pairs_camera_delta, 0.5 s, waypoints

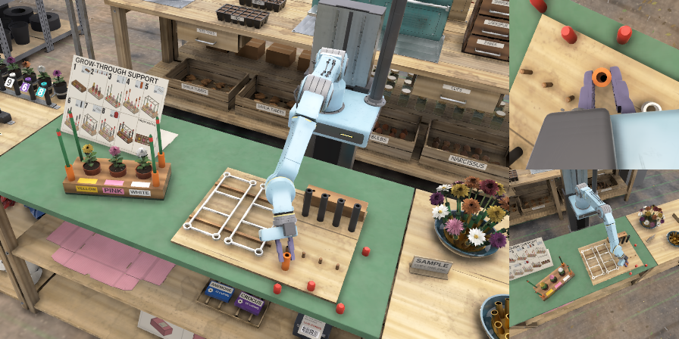R 101 247 1314, 14 98 -11, -97 12 -23, 21. Base. Camera 1064, 5 -78 -63

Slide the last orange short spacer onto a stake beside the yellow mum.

position x=+0 y=-7 z=-5 grip=-21 | base forward=+0 left=+0 turn_left=+0.0
